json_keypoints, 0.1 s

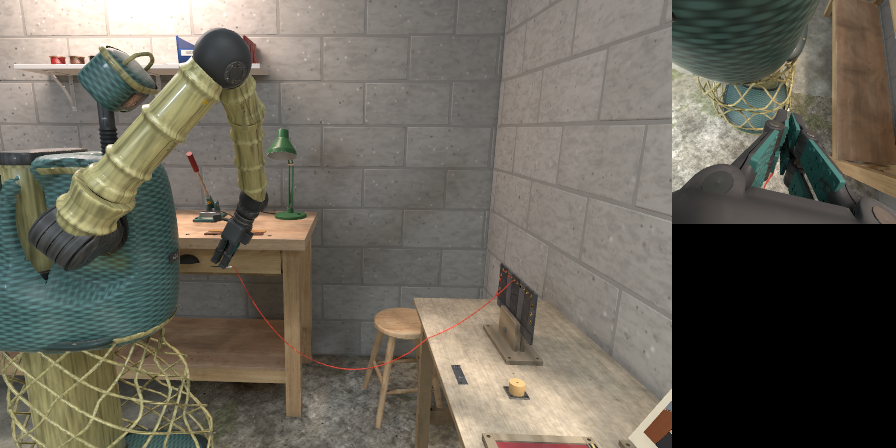R 287 139 926, -50 7 -86, 15 99 0, 3. Base. Camera 706 -1121 1326, -4 98 -22, 100 5 0
{"arm": {"points": [347.1, 130.5, 1029.3, 284.9, 127.8, 926.0, 288.3, 150.6, 925.9]}, "base": [0.0, 0.0, 0.000]}

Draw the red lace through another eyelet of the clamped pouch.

{"arm": {"points": [347.6, 130.6, 1029.1, 285.5, 129.4, 925.9, 288.5, 149.2, 925.8]}, "base": [63.4, 0.0, 0.000]}
